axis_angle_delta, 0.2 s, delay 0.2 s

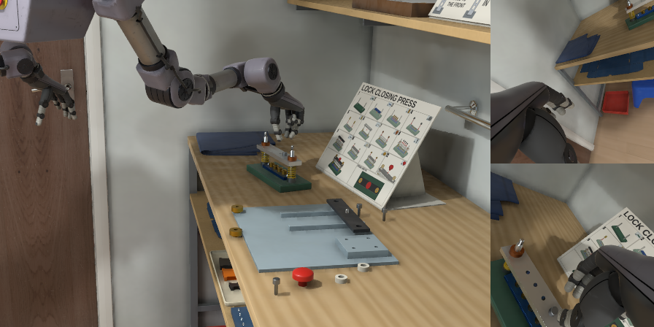R 685 -212 144, 4 -3 -100, 99 -9 4, 24, tips 15 27 125, 22 66 125, 5 65 125, -11 41 63, -27 39 57. L 320 340 175, 0 0 -100, -100 0 0, 96, tips 15 12 123, 26 -105 124, 5 -106 125, -16 -106 122, -40 -102 103. Base. Camera -893 -1273 589, 77 58 -27, 61 -79 1

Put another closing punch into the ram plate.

right position: 0.0 0.0 1.0; rotation: -0.33 0.94 0.12 0.2; gripper: 2.3; thumb: 0.0 0.2 0.0; index: 0.0 0.0 0.0; middle: 0.0 0.0 0.0; ring: 0.0 -0.1 0.3; little: 0.0 -0.1 0.2
left position: 0.0 0.0 0.0; thumb: 0.0 0.0 0.0
base: 0.0 0.0 -0.1
